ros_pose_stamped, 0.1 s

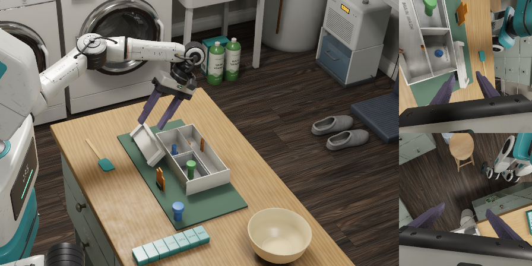R 360 -463 272, 0 0 -100, 0 100 0, 128. L 393 485 93, -47 -25 -85, -74 -41 53, 64. Base. Camera 571 -1143 1362, -1 78 -62, 100 5 5
right_pose: {position: {x: 0.3602, y: -0.4631, z: 0.2715}, orientation: {x: 0.001, y: 1.000, z: 0.000, w: 0.000}}
right_gripper: {position: 0.1280}
left_pose: {position: {x: 0.3931, y: 0.4852, z: 0.0931}, orientation: {x: 0.826, y: -0.490, z: -0.142, w: 0.238}}
left_gripper: {position: 0.0645}
base: {forward: 0.0000, left: 0.0000, turn_left: 0.000}

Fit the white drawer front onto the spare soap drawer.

right_pose: {position: {x: 0.3601, y: -0.4631, z: 0.2716}, orientation: {x: 0.001, y: 1.000, z: 0.000, w: 0.000}}
left_pose: {position: {x: 0.3911, y: 0.4842, z: 0.0891}, orientation: {x: 0.827, y: -0.490, z: -0.142, w: 0.237}}
